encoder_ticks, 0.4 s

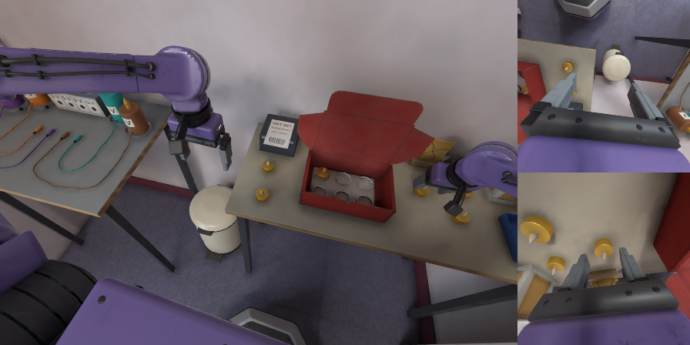R joints 108 53 52 90 -77 -57 52, 615 -324 51, 36 1 -93, -4 100 0, 55. L joints 151 53 35 122 -37 -88 74, 419 245 193, 0 0 -100, 0 100 0, 94. Torso joints 693. Base. Camera 120 22 620, 56 18 -81, 30 -95 0
3279,2647,2636,3074,1174,1400,2637,55,3767,2654,2443,3435,1632,1045,2886,94,693,0,0,2048

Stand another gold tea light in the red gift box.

3238,2614,2629,3030,1163,1445,2620,55,3768,2654,2443,3436,1632,1045,2887,94,693,0,0,2048
